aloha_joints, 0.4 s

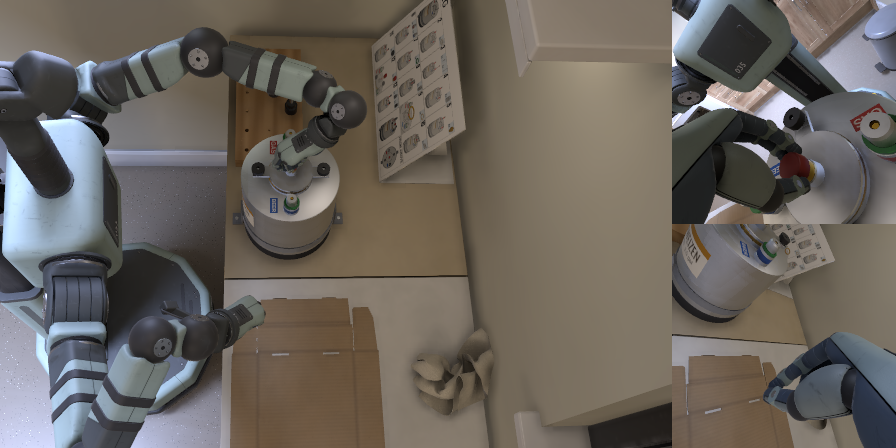R joints 159 78 68 133 78 -26 -60, 360 -265 1048, 0 0 -100, 83 56 0, 0, tips 13 37 104, 14 46 105, 5 37 57, -8 35 50. L joints 121 3 40 50 -29 -112 -106, 488 57 1039, -1 1 -100, 98 21 -1, 17, tips 11 -25 104, 22 -54 105, 8 -56 106, -8 -36 47. Torso joints 653. Base. Camera 372 -599 2264, 14 38 -91, 99 -14 9
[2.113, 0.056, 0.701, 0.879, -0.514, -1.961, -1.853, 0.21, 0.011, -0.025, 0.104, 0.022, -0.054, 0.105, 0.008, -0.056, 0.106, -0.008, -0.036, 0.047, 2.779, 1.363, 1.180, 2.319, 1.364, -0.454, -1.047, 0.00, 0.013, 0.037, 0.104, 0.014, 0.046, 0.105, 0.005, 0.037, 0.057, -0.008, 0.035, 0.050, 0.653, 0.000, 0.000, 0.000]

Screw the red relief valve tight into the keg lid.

[2.113, 0.055, 0.701, 0.879, -0.513, -1.962, -1.852, 0.00, 0.015, -0.057, 0.089, 0.018, -0.038, 0.099, 0.004, -0.035, 0.095, -0.008, -0.036, 0.047, 2.779, 1.365, 1.180, 2.317, 1.365, -0.455, -1.050, 0.01, 0.013, 0.039, 0.103, 0.014, 0.044, 0.104, 0.005, 0.037, 0.057, -0.008, 0.035, 0.050, 0.653, 0.000, 0.000, 0.000]
